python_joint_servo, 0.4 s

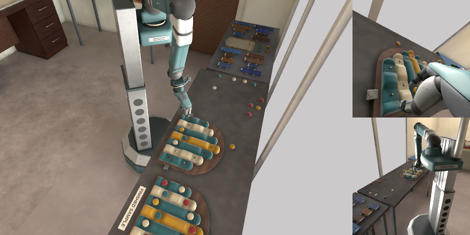R joints 82 67 128 -52 -1, 130 -379 84, -1 0 -100, 15 -99 0, 23, tips 15 20 124, 15 73 125, 6 43 74. Torso joints 864. Base. Camera -189 -1177 997, 21 64 -74, 96 -29 2
arm.servo_j([1.428, 1.172, 2.231, -0.907, -0.009])
arm.gripper.move(0.023)
arm.move_thumb(0.015, 0.020, 0.124)
arm.move_index(0.015, 0.073, 0.125)
arm.move_middle(0.006, 0.043, 0.074)
torso.move(0.864)
base.move(0.000, 0.000, 0.000)

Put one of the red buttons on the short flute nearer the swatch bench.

arm.servo_j([1.206, 1.297, 2.331, -1.129, 0.001])
arm.gripper.move(0.022)
arm.move_middle(0.006, 0.044, 0.074)
